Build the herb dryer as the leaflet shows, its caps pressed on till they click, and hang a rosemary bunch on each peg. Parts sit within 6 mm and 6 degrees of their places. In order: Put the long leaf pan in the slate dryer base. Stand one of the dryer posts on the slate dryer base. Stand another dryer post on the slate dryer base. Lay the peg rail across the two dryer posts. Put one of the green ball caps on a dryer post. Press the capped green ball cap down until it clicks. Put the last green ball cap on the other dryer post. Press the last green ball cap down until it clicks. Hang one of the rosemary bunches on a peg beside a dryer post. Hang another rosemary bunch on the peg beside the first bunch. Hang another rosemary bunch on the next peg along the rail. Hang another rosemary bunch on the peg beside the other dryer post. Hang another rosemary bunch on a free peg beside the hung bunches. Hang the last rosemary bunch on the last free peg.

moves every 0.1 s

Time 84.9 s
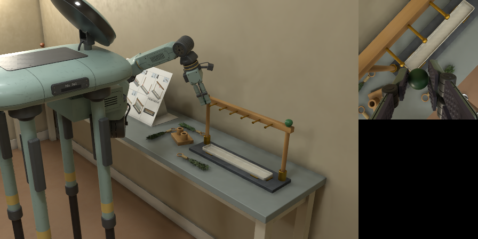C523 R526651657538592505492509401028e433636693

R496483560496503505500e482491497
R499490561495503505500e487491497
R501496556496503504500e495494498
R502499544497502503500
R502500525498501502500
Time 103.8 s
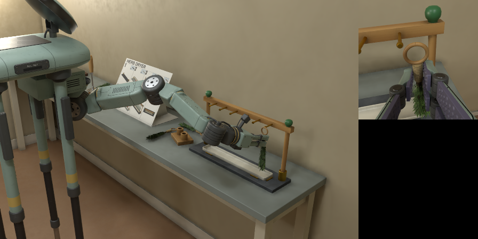C523 R577670599578534552553507416014e476635638

B500508500
hold
hold
hold
hold
hold
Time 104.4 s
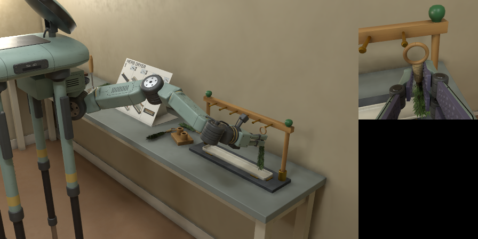C523 R576670600578535552553507416014e474635639

R504500511500501501500
R508499520
R511499523
R512500517500501500500
R514500514500501500500
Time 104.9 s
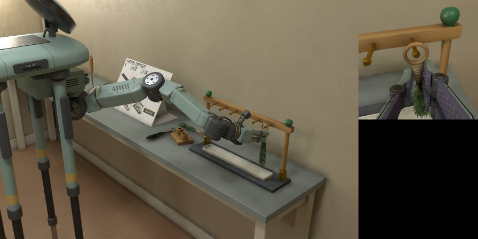C523 R580670608578535551552507415014e475634645

R514501512
R510504509
R506507505
R503505502
hold
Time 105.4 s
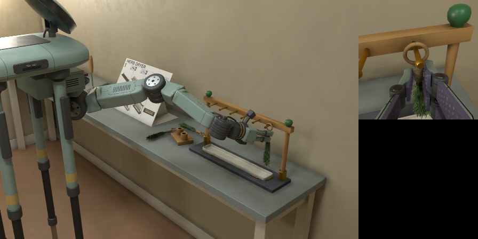C523 R584672612579535551552507415014e476636646

hold
R499500500
hold
hold
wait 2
R500500500500500500516
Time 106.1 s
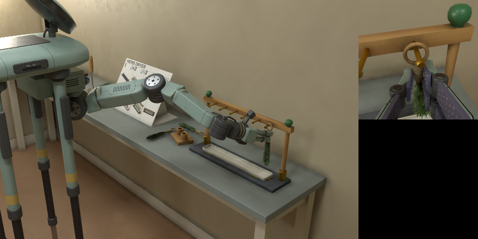C523 R584672612579535551552507415014e476636647

hold
hold
hold
hold
hold
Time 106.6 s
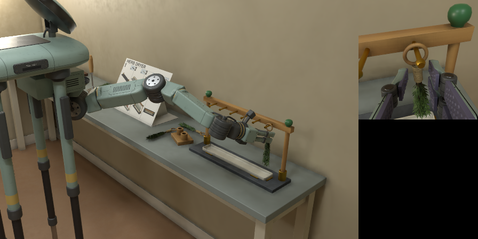C523 R584672612579535551552507415030e476636647

R495500495
R485500487
R477499481
R475499480
R475501488498500502500
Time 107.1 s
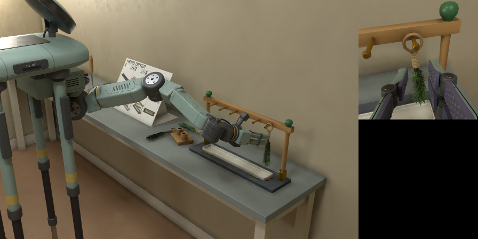C523 R577671605579535550551507415030e475634646

R474503501496501504500
R473504521492502508500
R468507537488503511500e495487568
R464509550485504514500e493501586
R462509555484504514500e486509591
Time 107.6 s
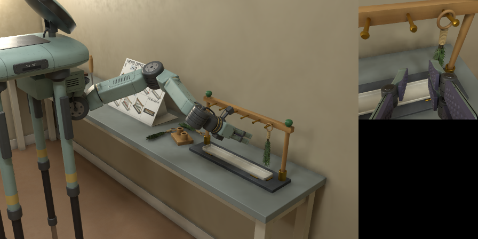C523 R561674616575553539546500411030e473629671

R463507557485504514500e477508585
R461508558485503514500e468505580
R461508557486502513500
R460508557487501513500
R460508556489500512500
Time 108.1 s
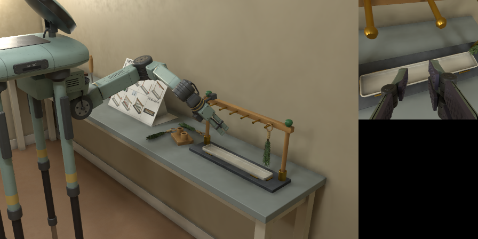C523 R540678645562576519543487410030e456633711

R459508555491499512500
R459509557491498513500
R461509558492497513500
R463510559492496514500e451505533
R466510559493495515500e454505527
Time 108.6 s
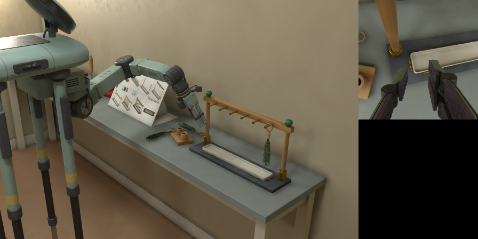C523 R522682670546588509548483414030e431638733

R468511562493495517500
R471513561492496519500
R473515562491496521500
R475517562490496522500
R477518562490496523500
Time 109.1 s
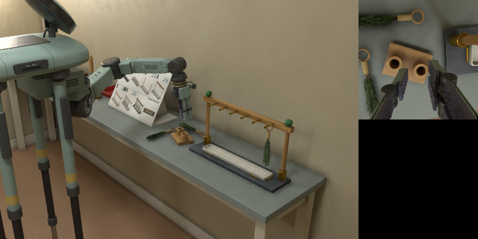C523 R505689704512599495560489420030e415644742

R478520561490496525500
R480519556490497524500e512492495
R484518549490498522500e517483491
R490511535494498515500e517484491
R496505517498499507500
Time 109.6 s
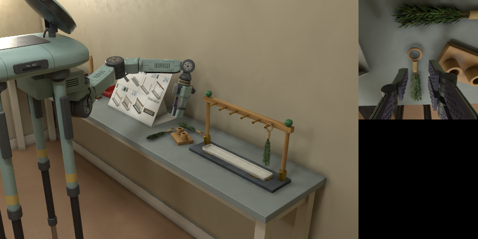C523 R496698729477595478565498424030e420641740

hold
hold
hold
R493509493
R486519487
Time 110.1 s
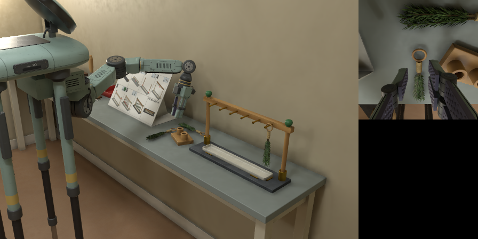C523 R494699730474594478566500425030e420641740

R484525485
R485525486
R488524488
R491521491
R493519494
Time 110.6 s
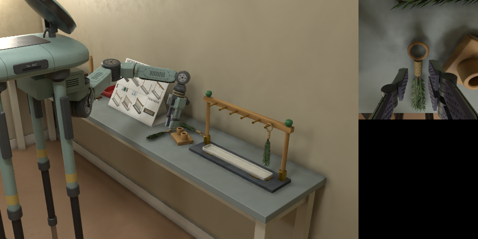C523 R487712723474594478566500425030e413646743

R494517496
R497510498
R499503499
hold
R500500500500500500481
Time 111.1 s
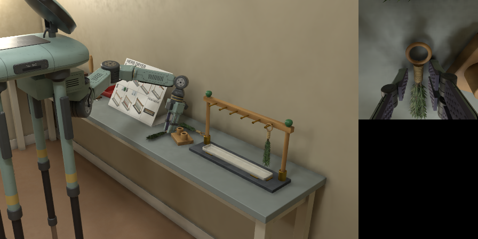C523 R486716722474594478566500425030e412648743

hold
hold
hold
hold
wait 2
R500500500500500500496
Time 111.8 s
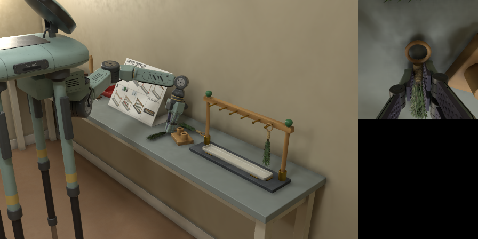C523 R486716722474594478566500425013e412648743

hold
hold
hold
hold
R500488500
R500475499
